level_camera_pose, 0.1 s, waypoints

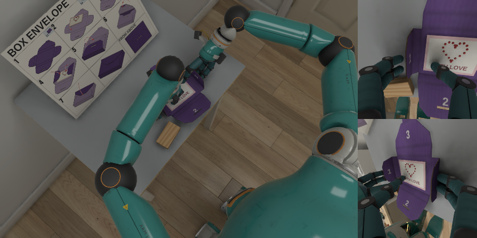R 41 903 418, -52 74 -43, 56 68 48, 74, tips 0 -46 146, 12 45 147, -12 45 147. L -44 923 321, -10 99 -8, 75 13 64, 52, tips 0 35 145, 12 -34 147, -12 -34 146. Base. Camera 1748, 0 96 29, 100 0 0
R510726355448574457556568548074t500500500i500500500m500500500 L489731330490599492575513564052t500500500i500500500m500500500 B500500500

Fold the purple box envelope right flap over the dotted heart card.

R509724354448574457556567548073i500498499m500499501 L489732330490599491575513564054t500501500i500501499m500501500
